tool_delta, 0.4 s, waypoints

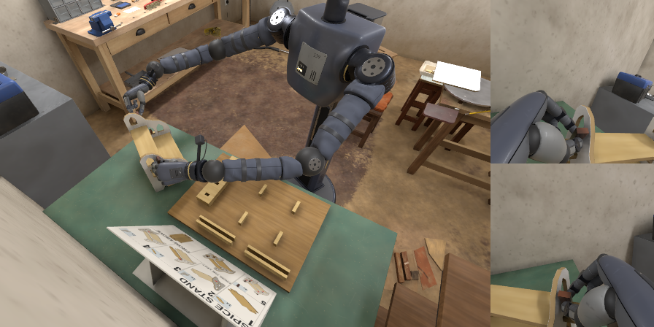R -457 657 802, 14 65 -75, -87 -29 -41, 0, tips 15 37 124, 16 56 125, 7 45 63, -10 43 57, -21 40 52. L -309 659 545, -61 46 64, 79 28 55, 0, tips 14 -38 124, 16 -56 125, 6 -44 65, -10 -41 57, -20 -38 54. Base. Camera 1653, -1 77 63, 100 1 0

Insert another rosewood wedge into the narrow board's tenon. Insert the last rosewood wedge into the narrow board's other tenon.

R498504502508499508500t502513495i502487495m500500500r500500500l501500500 L499496501494499491501t502485495i503514495m500500500r500500499l501500500 B500500500
